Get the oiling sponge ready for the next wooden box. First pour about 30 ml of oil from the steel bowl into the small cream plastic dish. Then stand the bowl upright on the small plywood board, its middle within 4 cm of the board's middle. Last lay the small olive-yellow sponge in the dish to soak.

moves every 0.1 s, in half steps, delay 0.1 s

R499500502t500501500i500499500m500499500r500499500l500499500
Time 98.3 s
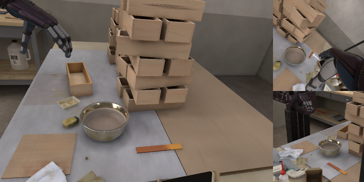C530 R453540354500600500598500521081t513490603i518589604m503590605r489590602l476588586e382517307

R498510509500506500500t500512501i500488501m500488500r500488500l500491504
R497526518500512500500t500512501i500486501e510512499
R496544528500522500500t500513500i500487500m500488500r500489500l500492504e519518501
R494558535500528500500t500505500i500498500m500499500r500494500l501495502e524516505
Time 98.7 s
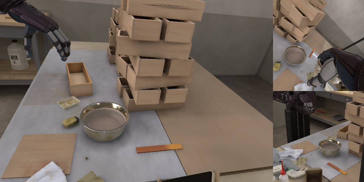C530 R453544357500600500599500515064t513501604i518576605m503579605r489579602l476580589e383517307

R493566540500532500500t501518499i500492500m500495500r500495500l501495502
R494570543500534500500t500507500i500497500m500498500
R494568543500534500500t501517498i500490499m500494499
R493568542500534500500t500493500i500502500m500498500e532472539
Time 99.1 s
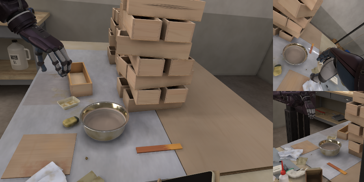C530 R452558365500600500600500491045t513514604i518569605m503574605r490573602l477575592e389518310

R491570540500534500500e537472548
R491570542499534498500e547480553
R493572542500534500500e555490559
R493574542502534499500e556492569
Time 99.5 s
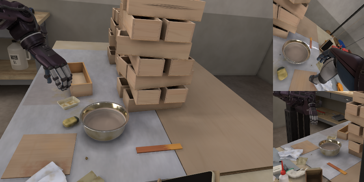C530 R450573373500600499594500467052t513508604i518571605m503572605r490573602l477574592e398513320

R493574542502534499500e553488580
R491574542500532500500e551492589
R491572542500532500500e550502592
R493570540500532500500e546510593
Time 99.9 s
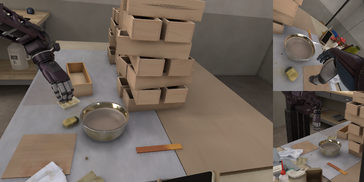C530 R449589382500600500583500445052t513507604i518572605m503572605r490573602l477574592e409511337

R495560533500528500500e536510581
R495546526500522500500e528518559
R496526516500514500500e515514531
R496510507
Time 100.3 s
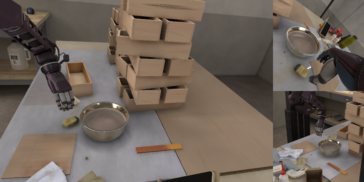C530 R448601388499600500572500430052t513507604i518572605m503572605r490573602l477574592e418513354

hold
hold
hold
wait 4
R501518504499500498500
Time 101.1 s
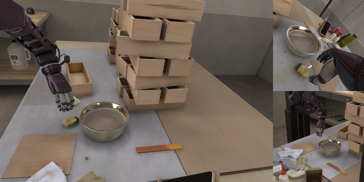C530 R448602389499600500571500430052t513507604i518572605m503572605r490573602l477574592e418514355

R506538505
R508554506499498498500
R510558505499498496500
R508556506
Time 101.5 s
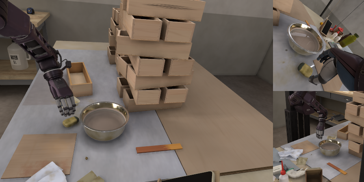C530 R449609389500600499571499430052t513507604i518572605m503572605r490573602l477574592e421519358

R506548505e514534521
R504542505
R502534506
R499520502
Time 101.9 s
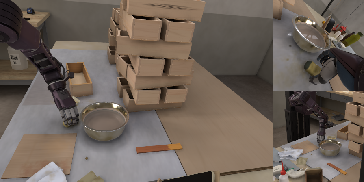C530 R451619390502600499571498430052t513507604i518572605m503572605r490573602l477574592e425527362

hold
hold
Rt500507500i500494500m500494500r500494500l500495500
Rt500513500i500488500m500488500r500488500l500489500
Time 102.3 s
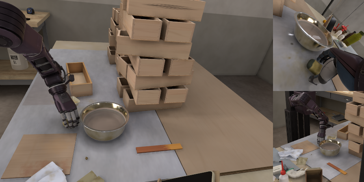C530 R451622390502600499572498430052t513507604i518571605m503572605r490573602l477574592e425529363

Rt500513500i500488500m500488500r500488500l500490500
Rt500511500i500489500m500488500r500488500l500490499
Rt500503500i500494500m500494500r500494500l500497500
Rt499503500i500495500m500495500r500495500l500496500
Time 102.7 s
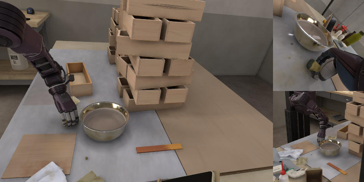C530 R451622390502600499571498430026t513520605i518558606m503558606r489558602l477560592e425529363

Rt499504500l500497500
Rt500502499m500498499r500496500l500494500
Rt500507499i500494499m500497499r500493500l500492500
Rt501512497i500492498m500495498l500493500
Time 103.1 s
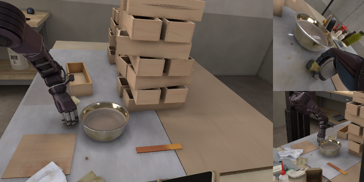C530 R451622390502600499571498430023t513520605i518555606m503556606r489554603l477555592e425529363

Rt501514497i500492498r500495499
R499500502m500496499l500498500
Rt500507499r500497499l500498500
Rt499504499i499497499m500498500
Rt499502499r500497500l500498500
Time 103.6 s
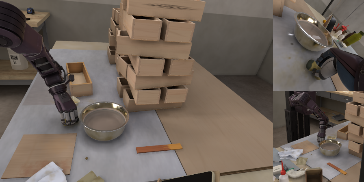C530 R451622390502600499571498430013t514526604i518551605m503552605r489548602l477549592e425529363

R496498501t499502500i500498500
R488486503t499502500m500499500
R479472506t500502500
R458472514500498500500r500498500l500499500
R439478520500496500500e494478516
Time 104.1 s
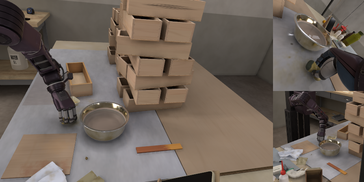C530 R449619391502600499571498430016t513523605i518551606m503552605r489547603l477547592e425527362

R428488523500496500500e496484530
R426496524500496500500t499503499e497488540
R445508518498496501500e501500539
R466518512e505510530
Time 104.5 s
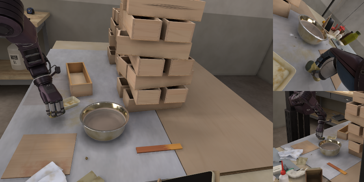C530 R435617395502600500574498432017t513522605i518551606m503552605r489546603l477546592e424523368

R481524508
R490524503m500499500
R496516501t500501500i500502500m500503501r500504500l499505501
Rt500495500i500510500m500510500r500513500l498513501
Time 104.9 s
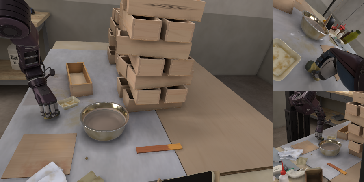C530 R430621396502600499574498433017t513522605i518551606m503552605r489546603l477546592e425527373

Rt500491500i500514500m500513500r501516500l499518500
Rt499492499i500512499m500511499r501512499l501515499
Rm500506500r501509499
Rt500498500i500502500l501505499
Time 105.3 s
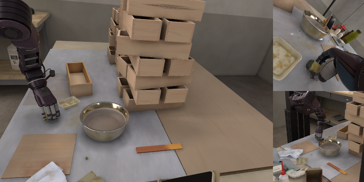C530 R430622396502600499574498433038t513514605i518564606m503564605r489562603l475564592e425528373

Rr500503500
hold
hold
R498478501
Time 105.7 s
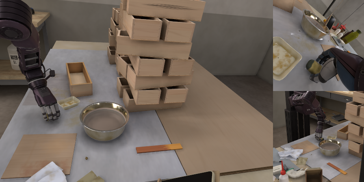C530 R430622396502600499574498433042t513512605i518566606m503567605r490566602l476569591e425528373

R498456501e486460489
R504442499502498501500e474434491
R513436496507498502500t500506500i500495500m500495500r500495500l501495500e468428476
R534438488514500504500t500505500i500498500m500499500e469442438
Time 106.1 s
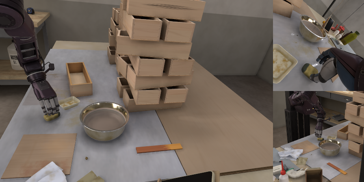C530 R431613396501600500575499434042t513512605i518566606m503566605r490566602l476568591e422520371

R556444479521502508500t500505500i500496500m500496500l500496500e473466400
R577448471528502511500t500504499e477504365
R587454468532500509500t500500499i500499500m500499500e481540356
R590462465530500510500t499500500i500499500m500499500e482558376
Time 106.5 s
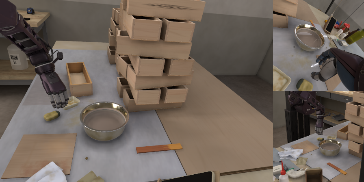C530 R444601392495598517574515434031t513518604i518561606m503562605r490562602l477564591e417513352

R592470467530500510500e488564408
R593480469528500509500e493558440
R594488466525502507500
R596494466523502506500
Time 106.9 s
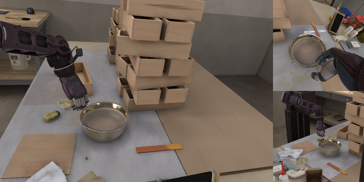C530 R464595385488592538571535439031t512518604i518561606m503561605r490562602l477563591e414525331

R597498468521500506500t501500500
R597504468518500505500
R597508469516502504500
R590512474511502501500
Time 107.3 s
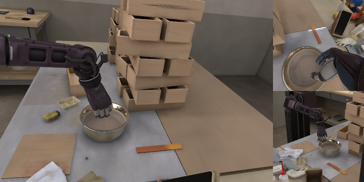C530 R485595377483584551569547445031t513518605i518561606m503561605r490562602l477563591e417534332

R583514478506502500500
R562514484
R541512492
R521506500
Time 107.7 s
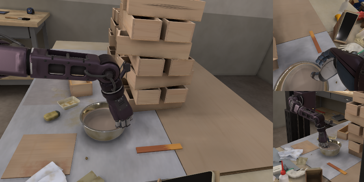C530 R501597372483581555568551446031t513518605i518561606m503561605r490562602l477563591e425543345

hold
hold
hold
hold
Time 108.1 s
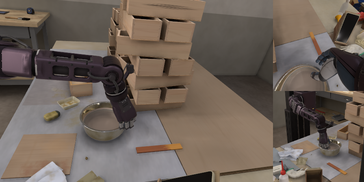C530 R503598372483582555568550446031t513518605i518561606m503561605r490562602l477563591e426546350

hold
hold
R497498503
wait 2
R496514499
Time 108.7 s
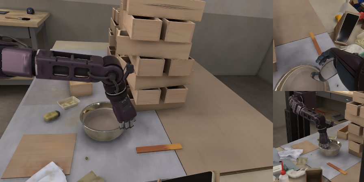C530 R503598372483582555568550446031t513518605i518561606m503561605r490562602l477563591e426546350

R496532499
R494542500
R494544502
R493544504
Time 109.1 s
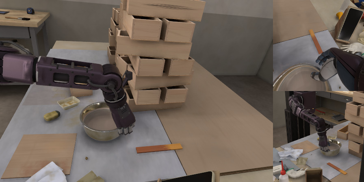C530 R502605372483582555568550446031t513518605i518561606m503561605r490562602l477563591e426549349

R493544506
R493540506e501518504
R495530506e502514506
R495518504e501506502
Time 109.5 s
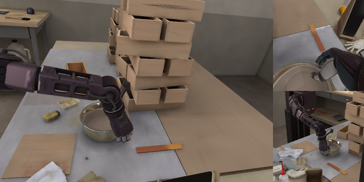C530 R501614373483582555568550446031t513518605i518561606m503561605r490562602l477563591e426553349

hold
hold
Rt500505500i500494500m500495500r500495500l500494500
hold
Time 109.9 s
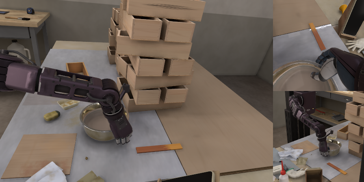C530 R501616373483582555568550446030t513518605i518560606m503561605r490561602l477563591e426554350

Rt500505500i500494500m500494500r500495500l500495500
Rt500504500i500494500m500494500r500495500l500495500
Rt500504500i500494500m500494500r500495500l500495500
Rt500504500i500494500m500494500r500494500l501495500
